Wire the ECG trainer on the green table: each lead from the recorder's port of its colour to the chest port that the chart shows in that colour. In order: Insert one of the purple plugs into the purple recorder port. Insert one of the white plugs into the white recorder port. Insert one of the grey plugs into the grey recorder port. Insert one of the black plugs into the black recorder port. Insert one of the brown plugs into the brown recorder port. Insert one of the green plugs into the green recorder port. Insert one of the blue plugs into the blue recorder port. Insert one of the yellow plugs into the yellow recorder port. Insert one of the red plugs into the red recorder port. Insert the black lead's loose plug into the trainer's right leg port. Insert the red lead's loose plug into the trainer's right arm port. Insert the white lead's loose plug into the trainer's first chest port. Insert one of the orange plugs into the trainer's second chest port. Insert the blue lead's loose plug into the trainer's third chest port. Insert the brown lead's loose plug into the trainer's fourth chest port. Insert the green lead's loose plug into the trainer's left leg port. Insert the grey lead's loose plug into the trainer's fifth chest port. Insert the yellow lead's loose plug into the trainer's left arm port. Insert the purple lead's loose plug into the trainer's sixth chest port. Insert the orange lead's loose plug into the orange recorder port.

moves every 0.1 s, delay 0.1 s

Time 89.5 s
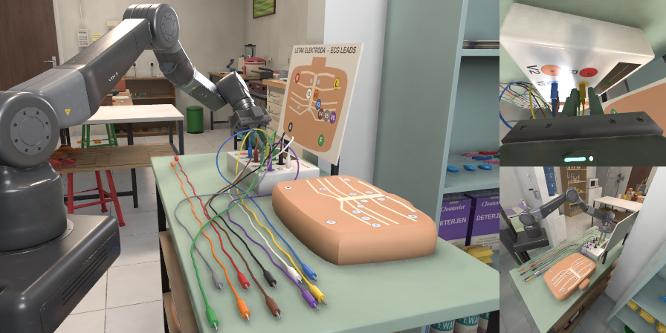C516 R511568541543571444580499560019e441487504

hold
hold
hold
R493490506
R487481514501500501500
R482476518506500505500
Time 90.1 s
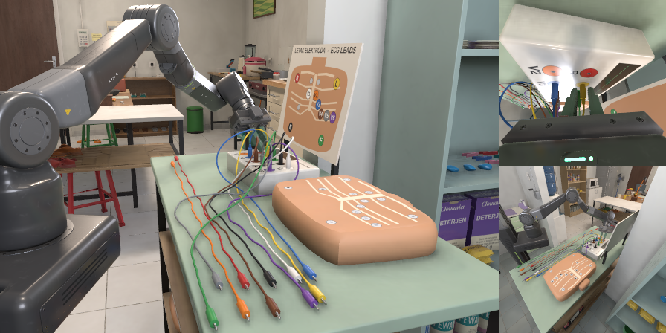C516 R510567542543571444580500560019e440487504

R481476516513501509500
R480477514520501514500
R479480512524501518495
R477483510526501519500
R474485509527502519500
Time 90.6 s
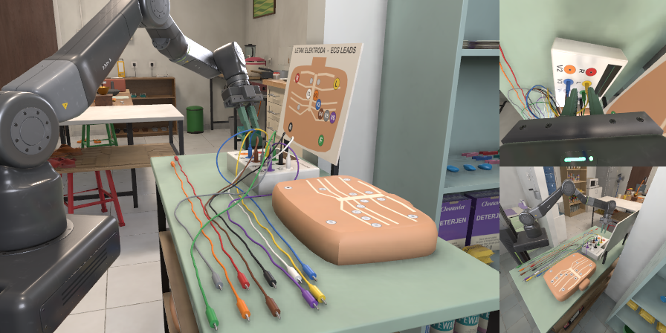C516 R499555551525590466580500560019e437472497

R470489508527503519500
R467494509527503519500
R464498510527503518500
R461500510527503518500
R458503511528504518500
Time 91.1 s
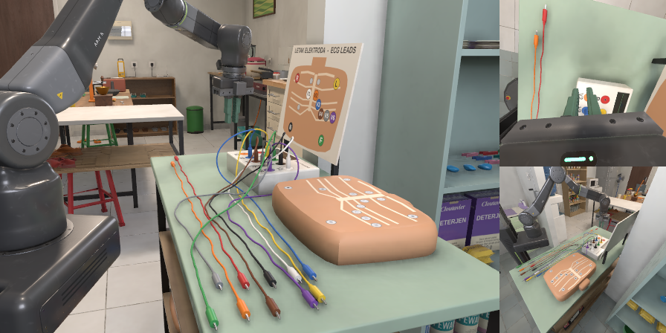C516 R483551556491599514583500556014e436453481

R455506513528505517500
R451510514528507516500
R448515515527508515500
R451523516524509512500
R457531517520510510500
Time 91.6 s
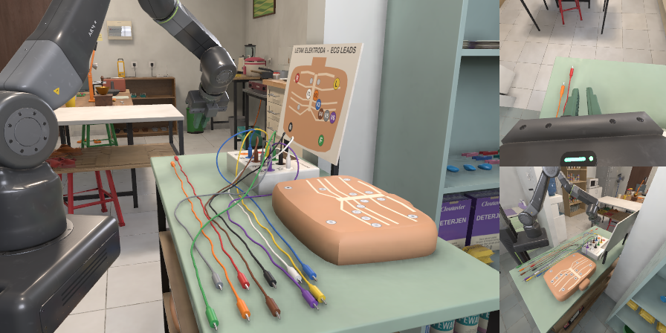C516 R457555564468571562589500546014e435447474

R468534514515510507500
R479534511510509504500
R488531508505505502500
R493526505502502501500
R497515502
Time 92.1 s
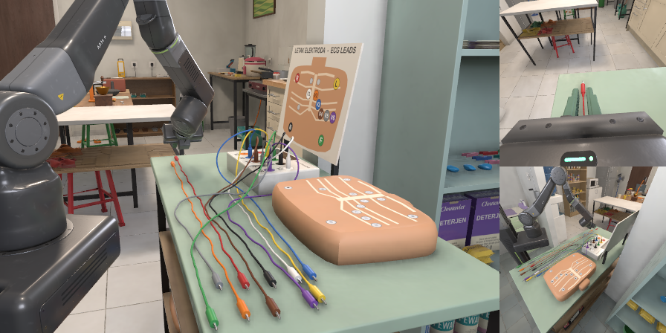C516 R442572572473551582595500531014e439458484

R498505500
hold
hold
hold
R496502509
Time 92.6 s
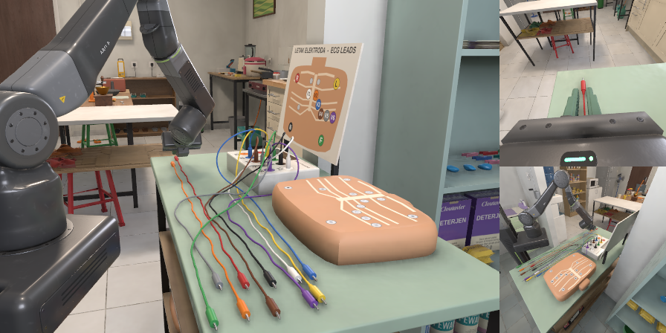C516 R441577572473550582595500531014e441461487

R493505518
R493507519
R495508514
R496508509
R497508506
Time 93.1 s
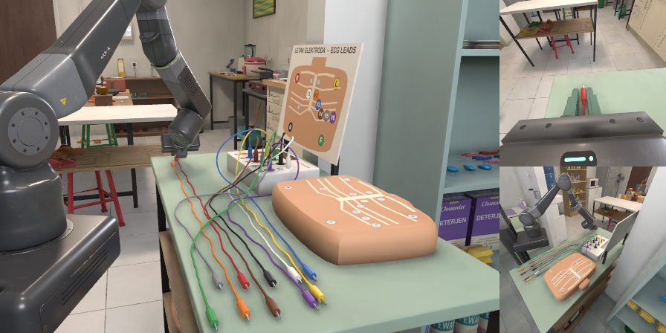C516 R438580580473550582595501531014e439466492

R499507503
R499506501500501499486
R500504500
hold
hold
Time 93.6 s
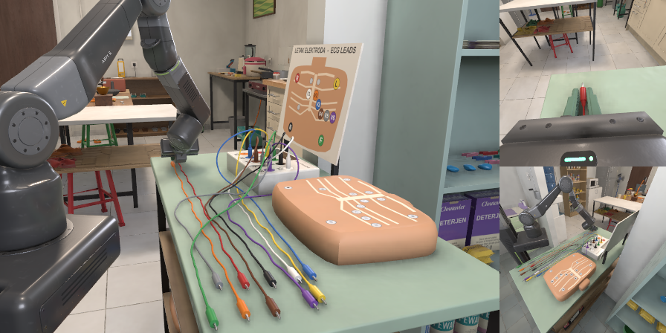C516 R438584582474550582595500530014e439469494

hold
R499499499
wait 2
R500489496
R501478492
R503471489499497500500
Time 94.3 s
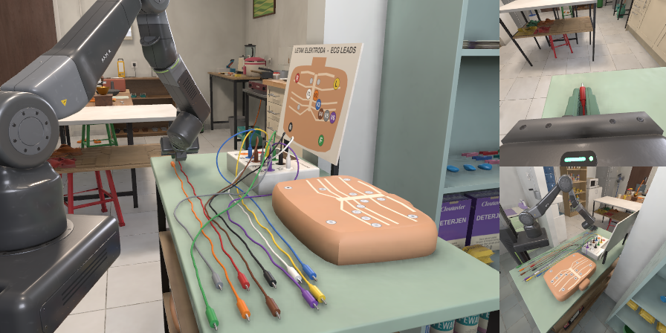C516 R438581581474550582595500530010e439468493

R504467488497495499500
R506462485494493498500
R507459482491492497500
R512464481490493496500
R515473483491495495500
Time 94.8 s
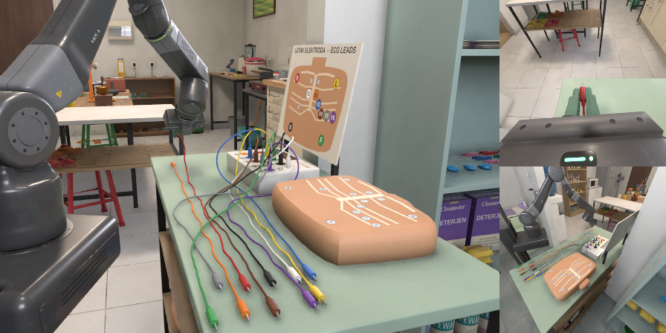C516 R442561573467559574591500541010e434453481

R510485490494497497500
hold
hold
R499499499
hold
